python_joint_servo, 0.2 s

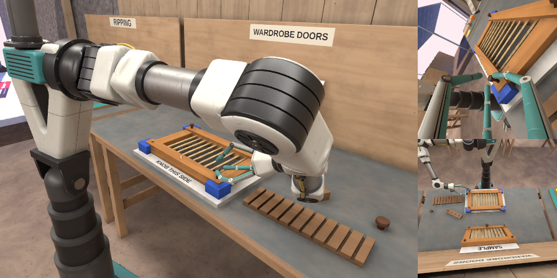R joints 68 105 -110 106 -19 64 -129, 309 -333 106, 14 89 -43, -7 -43 -90, 28, tips 0 -20 200, 18 10 200, -18 10 200. Torso joints 315. Base. Camera -345 -696 549, 77 48 -42, 53 -85 0
arm.servo_j([1.185, 1.826, -1.915, 1.846, -0.328, 1.120, -2.251])
arm.gripper.move(0.028)
arm.move_thumb(0.000, -0.020, 0.200)
arm.move_index(0.018, 0.010, 0.200)
arm.move_middle(-0.018, 0.010, 0.200)
torso.move(0.315)
base.move(0.000, 0.000, 0.000)

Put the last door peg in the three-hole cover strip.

arm.servo_j([1.146, 1.892, -1.663, 2.002, -0.727, 0.994, -1.818])
arm.gripper.move(0.029)
arm.move_thumb(0.000, -0.021, 0.200)
arm.move_middle(-0.017, 0.010, 0.199)
torso.move(0.318)
